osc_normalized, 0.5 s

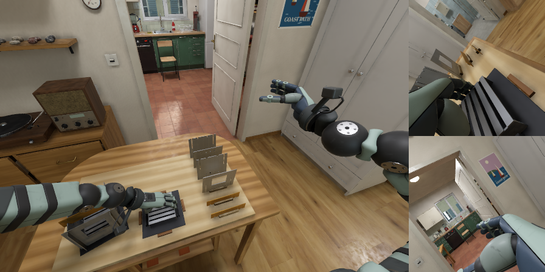R 476 -327 460, 79 61 -1, 61 -79 8, 81, tips 13 -10 103, 18 89 104, 3 90 105, -11 90 102. L 460 33 46, 5 -8 -100, -3 100 -8, 81, tips -5 7 100, 19 -94 101, 4 -93 102, -11 -94 99. Base. Camera 135 -29 644, 73 -24 -63, -32 -95 0

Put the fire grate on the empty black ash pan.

[0.000, 0.000, 0.000, 0.000, 0.000, 0.000, -1.00, 0.000, 0.000, 0.000, 0.000, 0.000, 0.000, 0.000, 0.000, 0.000, 0.000, 0.000, 0.000, -0.004, -0.001, -0.008, 0.000, 0.000, 0.000, -1.00, -0.005, 0.158, -0.009, 0.006, -0.078, -0.024, 0.001, -0.078, -0.011, 0.000, -0.093, -0.020, 0.000, 0.000, 0.000]
